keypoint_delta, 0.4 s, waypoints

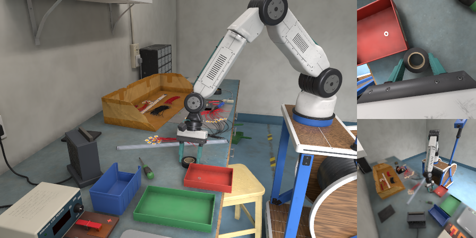R 40 520 859, -11 94 -33, -95 0 32, 59. Camera 538, 0 37 93, 100 0 0

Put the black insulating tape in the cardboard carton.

R499467503490500503509500498
